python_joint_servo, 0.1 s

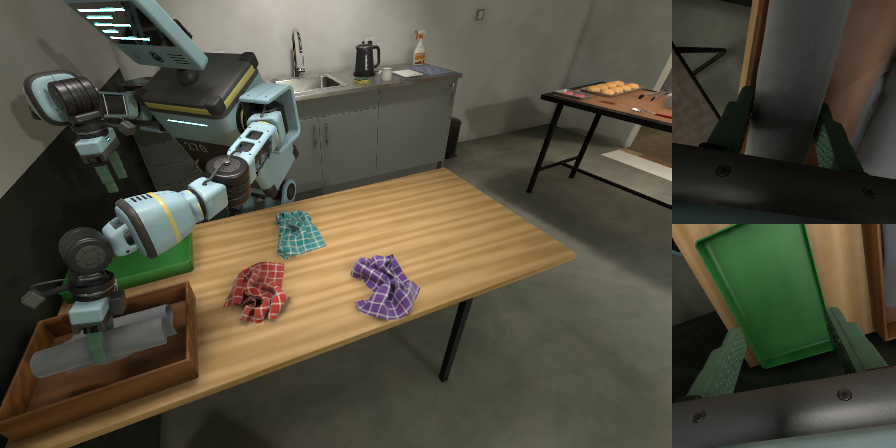R joints 131 5 -83 84 -75 99 -49, 458 41 307, 1 1 -100, 77 64 1, 70. L joints 108 21 -78 41 -108 74 -26, 744 278 126, 31 2 -95, -67 -70 -23, 49. Torso joints 424. Base. Camera 879 873 681, -72 -36 -59, -42 91 -4
right.servo_j([2.287, 0.095, -1.450, 1.459, -1.306, 1.733, -0.856])
right.gripper.move(0.070)
left.servo_j([1.878, 0.371, -1.359, 0.711, -1.893, 1.293, -0.447])
left.gripper.move(0.049)
torso.move(0.424)
base.move(0.000, 0.000, 0.000)

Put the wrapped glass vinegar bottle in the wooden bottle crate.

right.servo_j([2.287, 0.096, -1.450, 1.461, -1.306, 1.732, -0.855])
left.servo_j([1.852, 0.366, -1.367, 0.701, -1.908, 1.256, -0.436])
left.gripper.move(0.039)
base.move(0.000, 0.000, -0.001)
